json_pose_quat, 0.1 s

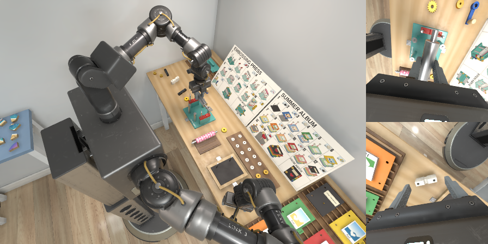R 318 -388 80, 0 0 -100, -66 75 0, 86. L 510 163 175, 0 0 -100, 99 -11 0, 29. Base. Camera 68 -413 1027, 27 47 -84, 84 -54 -4
{"right": {"position": [0.318, -0.388, 0.080], "rotation": [0.001, 0.350, -0.937, -0.002], "gripper": 0.086}, "left": {"position": [0.510, 0.163, 0.175], "rotation": [0.001, -0.746, -0.666, 0.003], "gripper": 0.029}, "base": [0.000, 0.000, 0.000]}

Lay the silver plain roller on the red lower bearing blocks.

{"right": {"position": [0.317, -0.389, 0.080]}, "left": {"position": [0.510, 0.163, 0.159], "gripper": 0.000}}
